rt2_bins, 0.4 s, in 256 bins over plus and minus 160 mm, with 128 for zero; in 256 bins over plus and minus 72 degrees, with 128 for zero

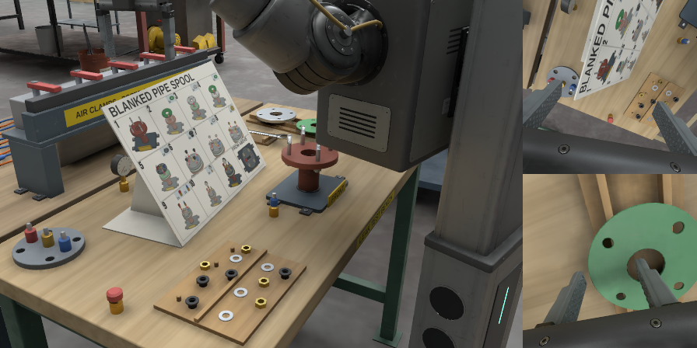R 368 -313 33, 0 0 -100, 17 -98 0, 60. L 425 330 356, -1 0 -100, -87 -50 1, 110. Base. Camera -389 804 541, 65 -63 -42, -69 -72 0

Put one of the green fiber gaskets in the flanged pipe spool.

0 128 128 128 128 128 128 205 128 128 128 128 128 128 0 128 128 128
